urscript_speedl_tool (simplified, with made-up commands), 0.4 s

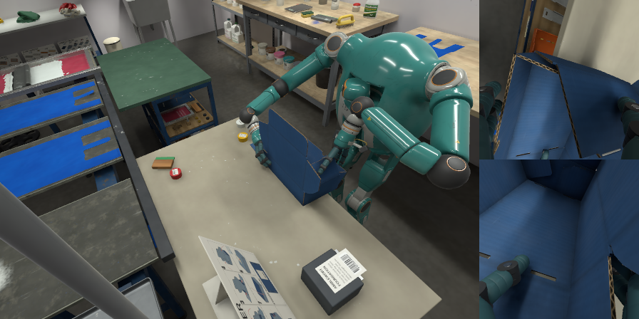R 74 786 798, 44 48 -76, -71 -34 -62, 69, tips 0 -43 145, 12 43 147, -12 43 147. L 268 723 681, -37 90 -25, -63 -44 -64, 126, tips 0 77 145, 12 -74 147, -12 -75 147. Base. Camera 817, -6 69 72, 100 9 0

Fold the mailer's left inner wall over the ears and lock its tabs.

right: speedl(in_tool([0.000, 0.000, 0.000, 0.00, 0.00, 0.00]), a=5)
right: rq_move(108)
right: set_thumb([0.000, 0.000, 0.000])
right: set_index([0.000, 0.000, 0.000])
right: set_middle([0.000, 0.000, 0.000])
left: speedl(in_tool([-0.060, 0.010, 0.019, 0.15, 0.37, -0.55]), a=5)
left: rq_move(0)
left: set_thumb([0.000, -0.003, 0.003])
left: set_index([0.000, 0.000, 0.000])
left: set_middle([0.000, 0.000, 0.000])
set_base([0.000, 0.000, 0.000])
